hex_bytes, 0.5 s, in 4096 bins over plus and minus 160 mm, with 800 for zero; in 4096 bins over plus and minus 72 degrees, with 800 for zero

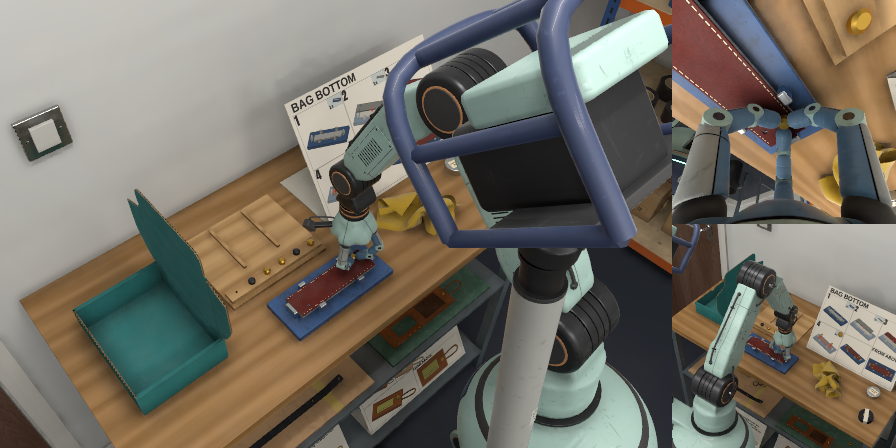R 41 1062 840, 1 100 -1, 44 0 90, 10, tips 0 -13 132, 12 6 131, -12 6 131. Base. Camera 1095, 0 75 66, 100 0 0

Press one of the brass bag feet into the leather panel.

7FD80079F800800800FFF800800800800800800800800800800800800
